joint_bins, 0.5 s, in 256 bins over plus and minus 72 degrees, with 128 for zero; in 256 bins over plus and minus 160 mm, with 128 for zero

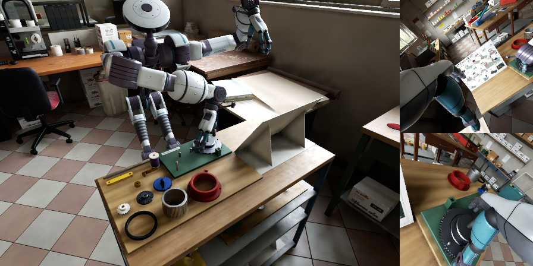R joints 133 8 -113 103 80 -100 149, 664 70 48, -1 -3 -100, 55 -84 2, 119, tips 21 -26 145, 30 141 147, 6 142 148. L joints 124 94 -48 123 96 -96 30, 477 484 423, 0 0 -100, -100 0 0, 119, tips 21 14 152, 30 -130 154, 6 -130 154. Torso joints 394. Base. Camera 1467 -424 746, -72 41 -56, 49 87 0

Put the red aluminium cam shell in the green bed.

136 138 128 137 116 141 99 255 128 131 128 127 125 129 128 126 129 128 128 128 128 128 128 128 255 128 128 128 128 128 128 128 128 128 128 128 128 128
